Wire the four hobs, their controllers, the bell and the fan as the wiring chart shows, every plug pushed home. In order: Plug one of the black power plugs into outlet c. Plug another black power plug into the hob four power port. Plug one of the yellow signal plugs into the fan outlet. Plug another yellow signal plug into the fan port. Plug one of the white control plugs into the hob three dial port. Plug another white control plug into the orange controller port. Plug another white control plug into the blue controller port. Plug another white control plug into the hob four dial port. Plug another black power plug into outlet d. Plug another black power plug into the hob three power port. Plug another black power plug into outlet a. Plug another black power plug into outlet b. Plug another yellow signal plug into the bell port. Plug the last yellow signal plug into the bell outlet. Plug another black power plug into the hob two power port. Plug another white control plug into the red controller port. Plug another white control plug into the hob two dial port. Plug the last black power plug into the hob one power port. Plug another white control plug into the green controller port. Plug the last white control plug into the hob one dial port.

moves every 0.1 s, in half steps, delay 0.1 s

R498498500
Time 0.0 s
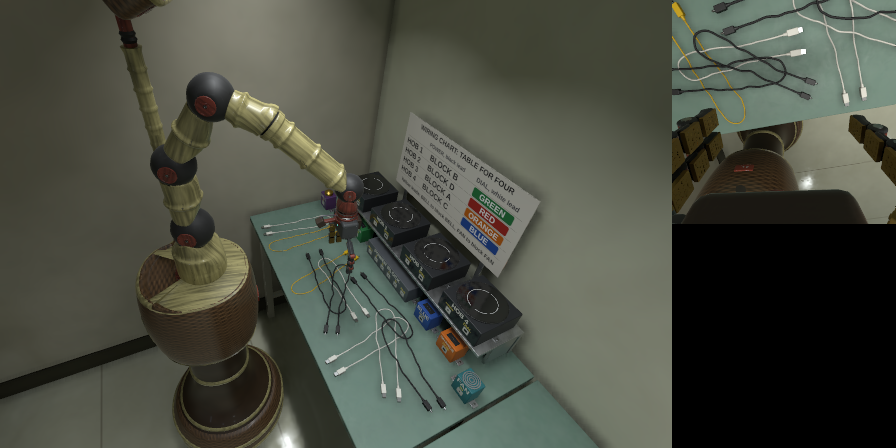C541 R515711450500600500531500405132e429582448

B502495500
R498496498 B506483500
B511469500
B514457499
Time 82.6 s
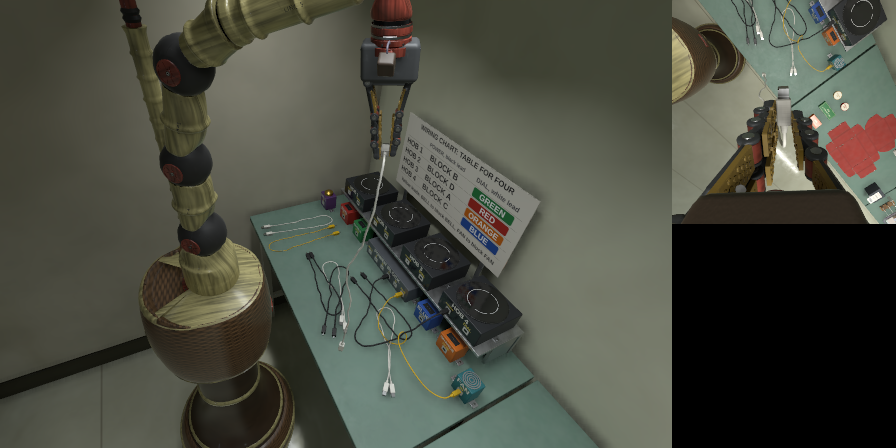C541 R526579397510599498598489486015e428556422

hold
hold
hold
hold
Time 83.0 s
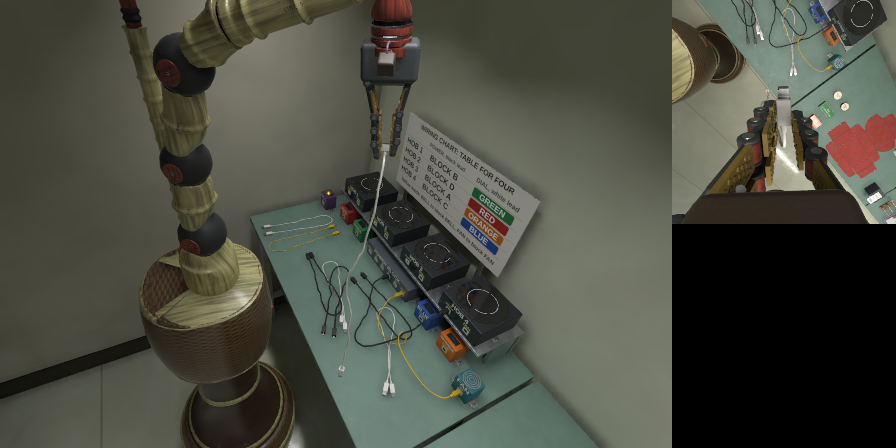C541 R526579397510599498598489486015e428556422

hold
hold
hold
hold
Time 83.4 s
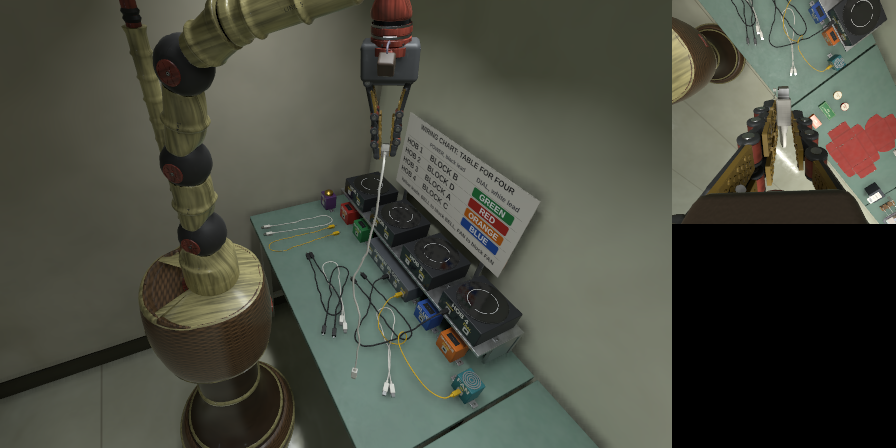C541 R526579397510599498598489486015e428556422

hold
hold
hold
hold
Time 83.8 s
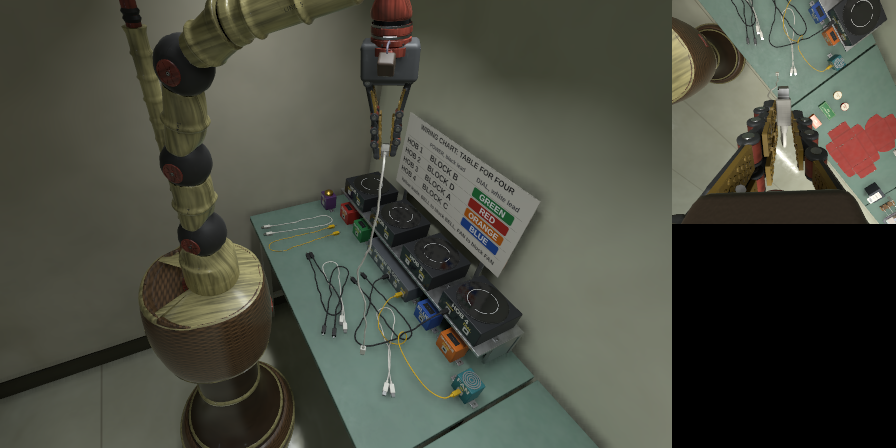C541 R526579397510599498598489486015e428556422

hold
hold
hold
hold
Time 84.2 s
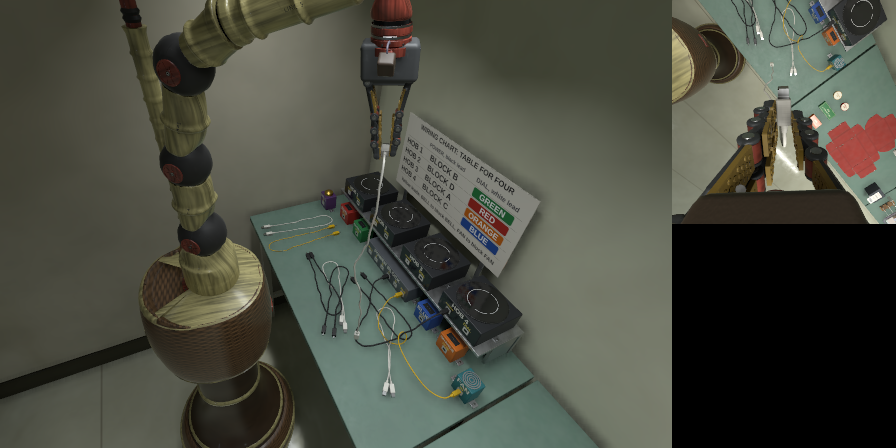C541 R526579397510599498598489486015e428556422

hold
hold
hold
hold
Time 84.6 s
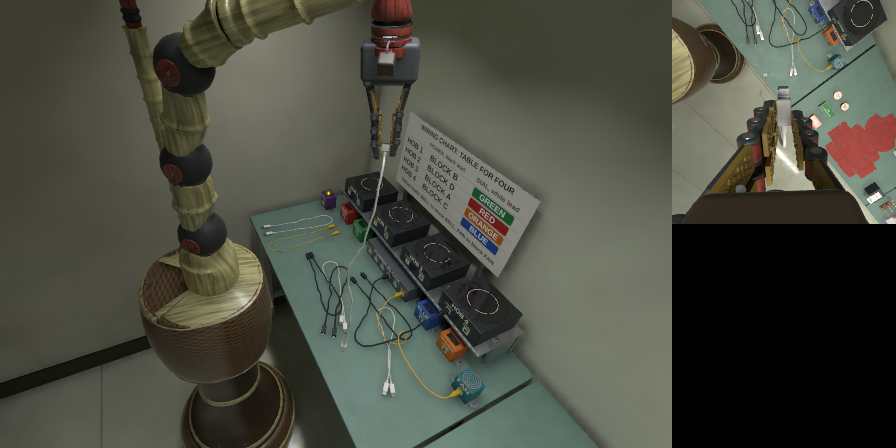C541 R526579397510599498598489486015e428556422

hold
hold
hold
hold
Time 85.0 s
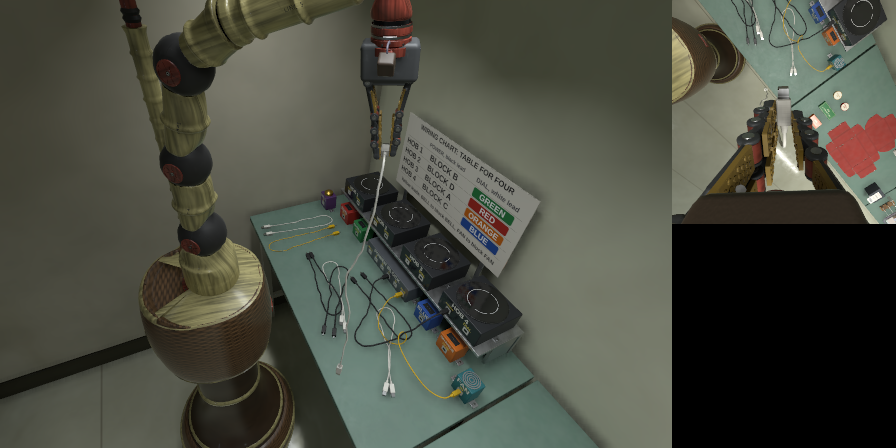C541 R526579397510599498598489486015e428556422

hold
hold
hold
hold
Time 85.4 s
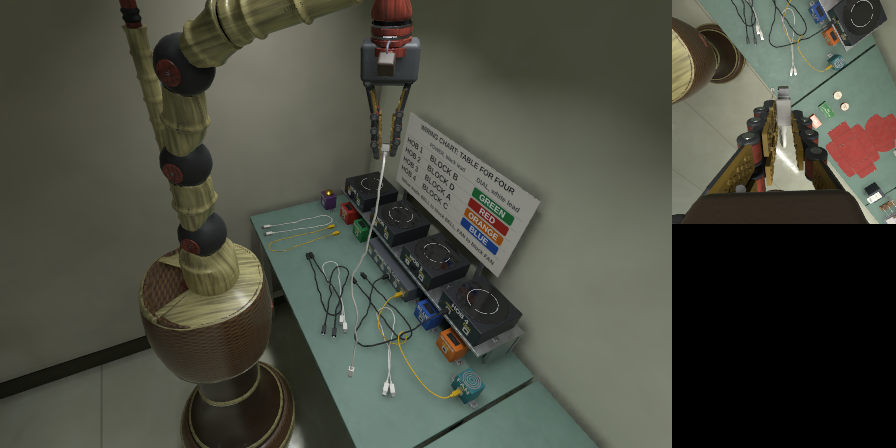C541 R526579397510599498598489486015e428556422

hold
hold
hold
hold
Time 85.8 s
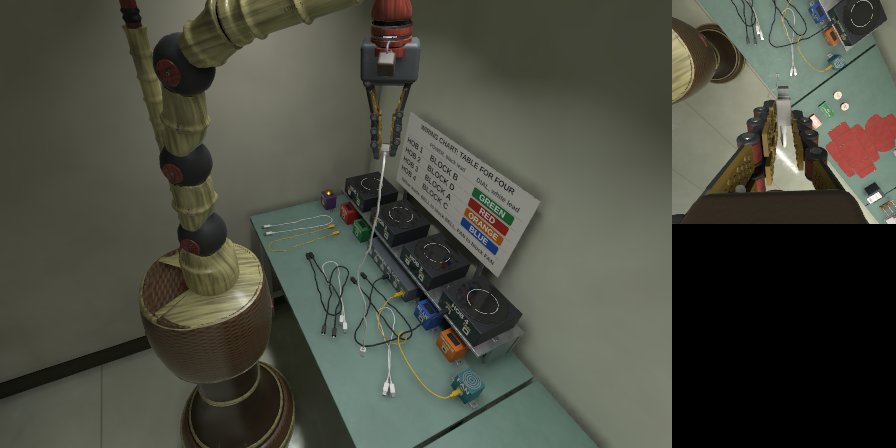C541 R526579397510599498598489486015e428556422

hold
hold
hold
hold
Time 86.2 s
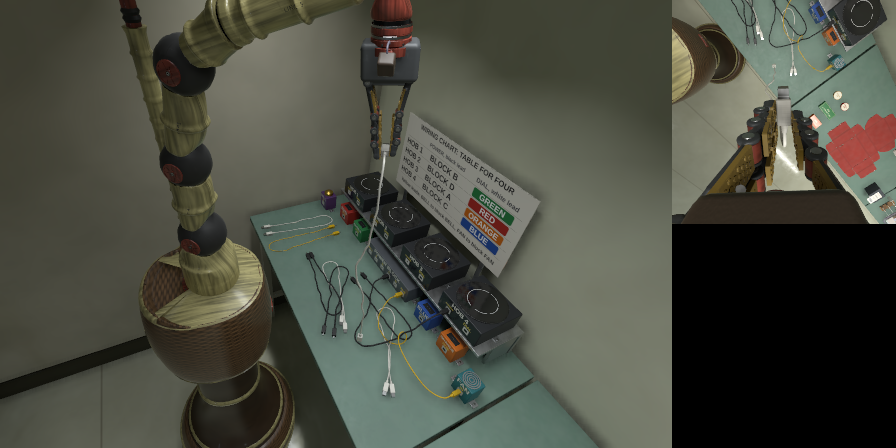C541 R526579397510599498598489486015e428556422

hold
hold
hold
hold
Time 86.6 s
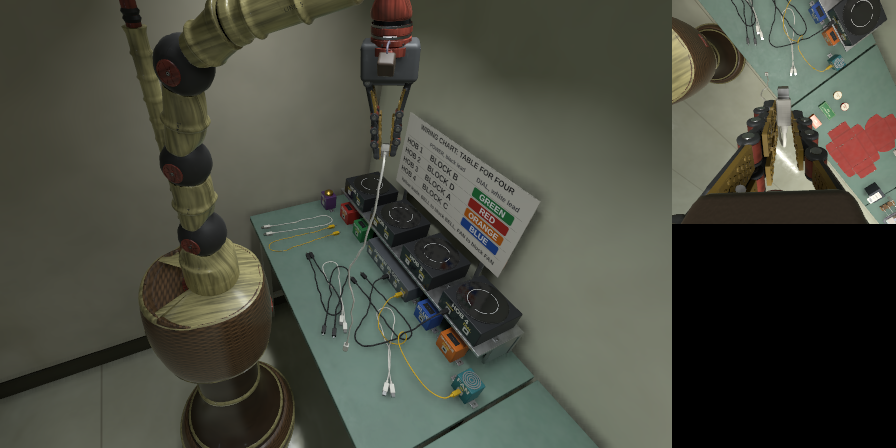C541 R526579397510599498598489486015e428556422

hold
hold
hold
hold
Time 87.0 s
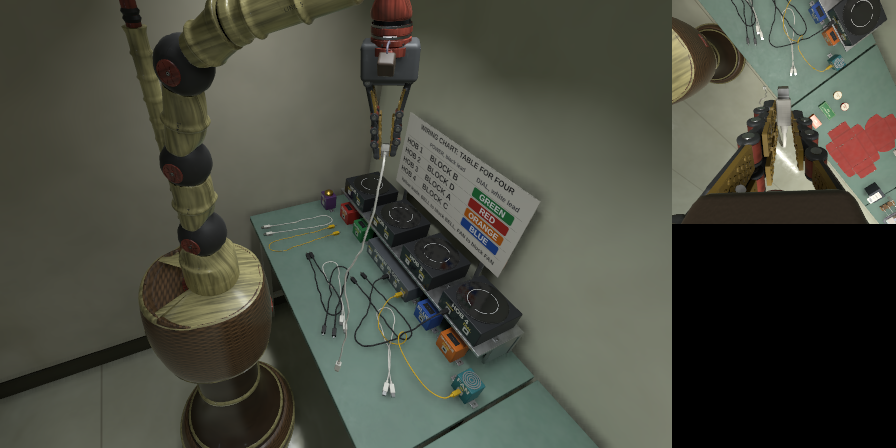C541 R526579397510599498598489486015e428556422

hold
hold
hold
hold
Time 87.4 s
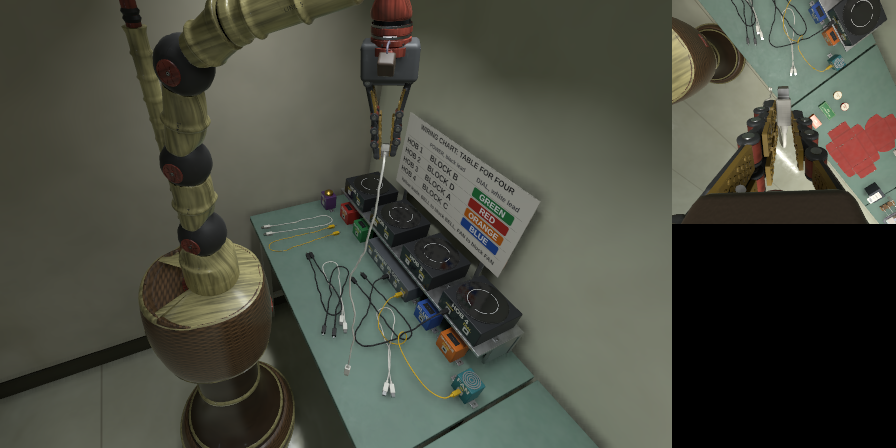C541 R526579397510599498598489486015e428556422

hold
hold
hold
hold
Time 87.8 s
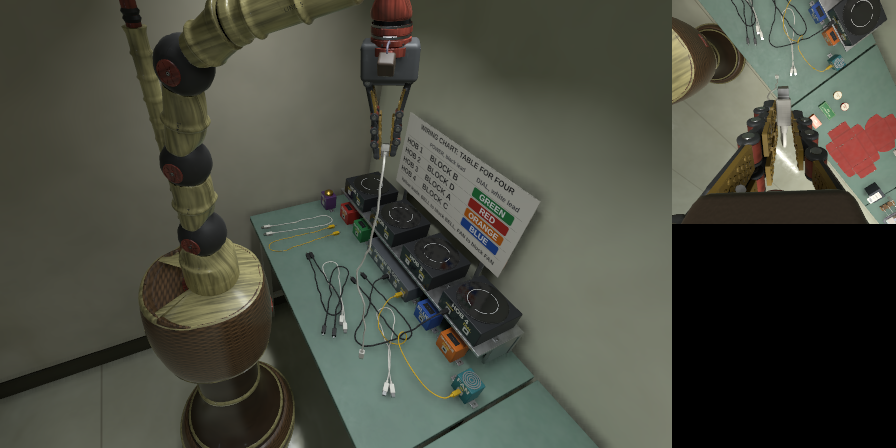C541 R526579397510599498598489486015e428556422

hold
hold
hold
hold
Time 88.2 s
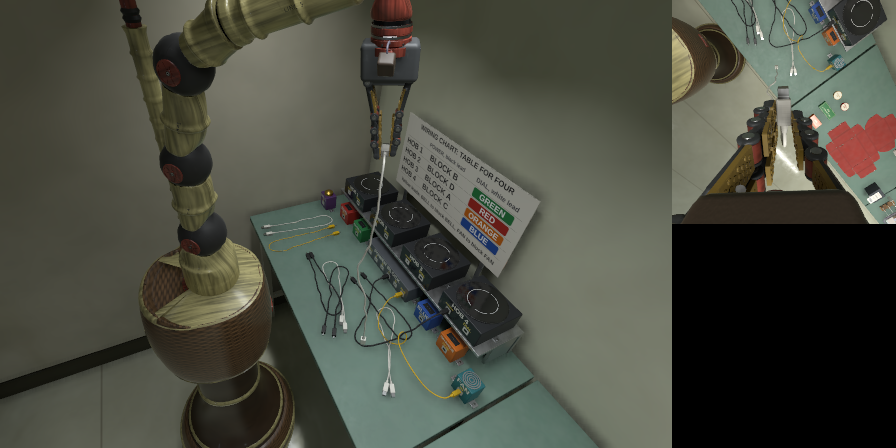C541 R526579397510599498598489486015e428556422

hold
hold
hold
hold
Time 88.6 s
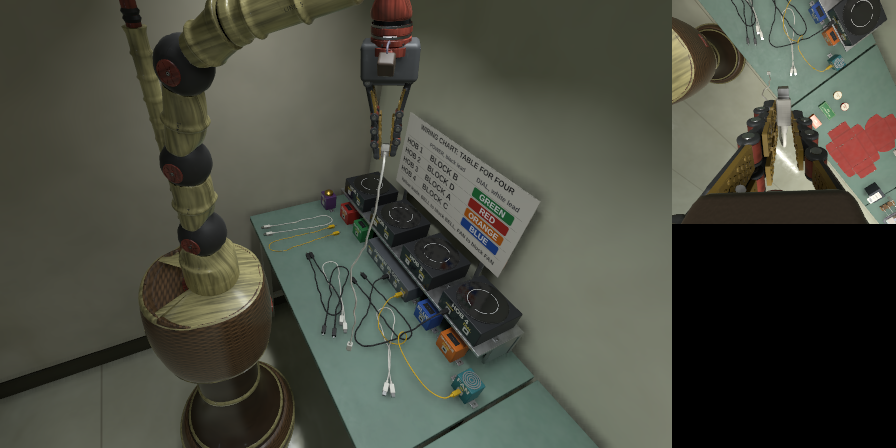C541 R526579397510599498598489486015e428556422

hold
hold
hold
hold
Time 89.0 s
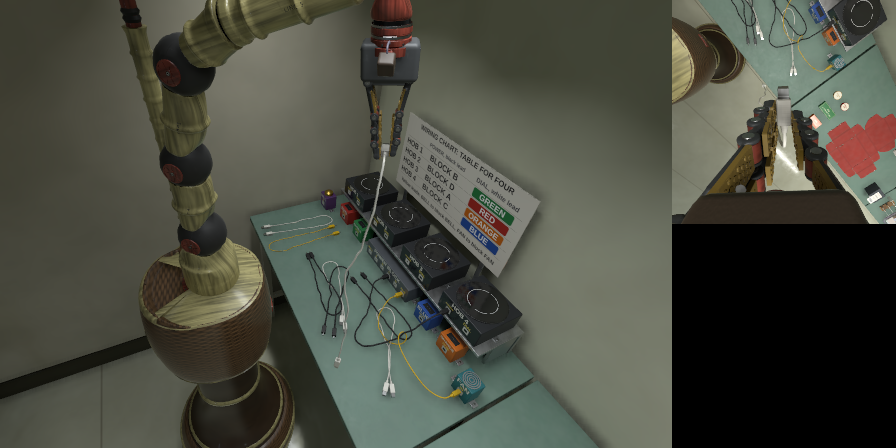C541 R526579397510599498598489486015e428556422

hold
hold
hold
hold
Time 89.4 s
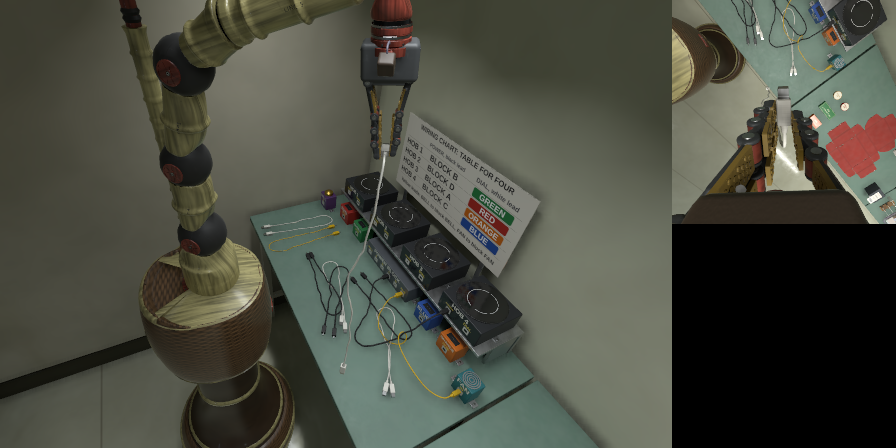C541 R526579397510599498598489486015e428556422

hold
hold
hold
hold
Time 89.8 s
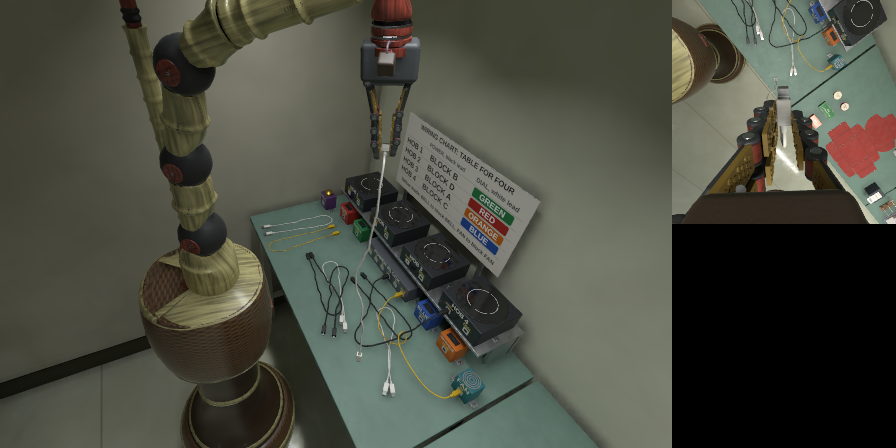C541 R526579397510599498598489486015e428556422

hold
hold
hold
hold
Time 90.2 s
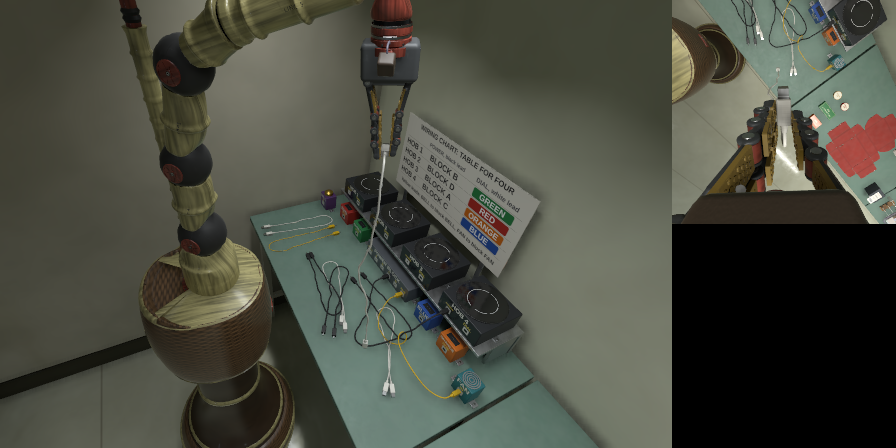C541 R526579397510599498598489486015e428556422

hold
hold
hold
hold
